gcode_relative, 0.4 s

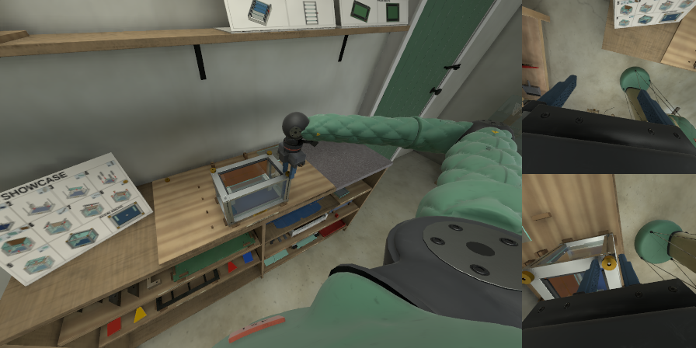R 543 -373 1049, 0 0 -100, -100 -3 0, 35. L 496 601 1434, 0 0 -100, 0 -100 0, 110. Base. Head -27 43. Camera 131 -36 1535, 65 -33 -69, -45 -89 0

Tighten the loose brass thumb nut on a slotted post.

T1 G91 G1 X-0.3 Y-0.3 Z-0.4 A-0.4 B-0.1 C46.1 S34.3
T2 G91 G1 X-0.2 Y-0.5 Z0.2
